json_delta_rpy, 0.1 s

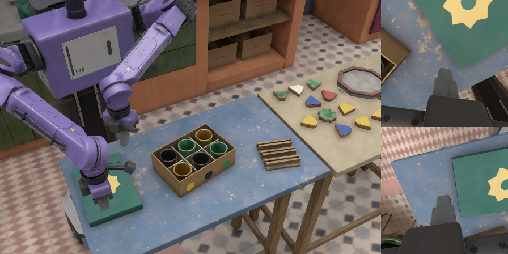R 617 -231 117, 0 1 -100, -98 20 0, 0. L 432 -65 114, 0 0 -100, -82 -58 0, 0. Base. Camera 1286 -414 1010, -60 42 -68, 59 81 -1

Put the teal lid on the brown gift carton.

{"left": {"position": {"x": -7.6, "y": -7.5, "z": -1.6}, "rotation": {"roll": -0.1, "pitch": 0.1, "yaw": -4.1}}}
